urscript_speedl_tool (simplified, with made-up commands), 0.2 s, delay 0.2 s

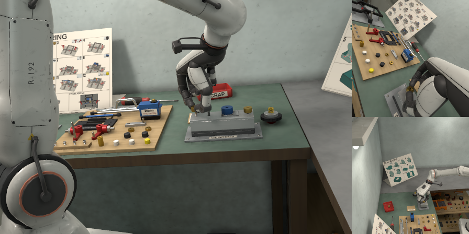R 17 333 952, -1 100 2, -43 -2 90, 5, tips 24 47 154, 25 84 157, 9 64 89, -14 61 80, -31 60 72. Base. Camera 400, -4 34 94, 99 11 0

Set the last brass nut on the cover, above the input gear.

speedl(in_tool([-0.003, 0.001, 0.016, 0.00, 0.00, 0.00]), a=5)
rq_move(255)
set_thumb([0.000, 0.000, 0.000])
set_index([0.000, 0.000, 0.000])
set_middle([0.000, 0.000, 0.000])
set_ring([0.000, 0.000, 0.000])
set_little([0.000, 0.000, 0.000])
set_base([0.000, 0.000, 0.00])
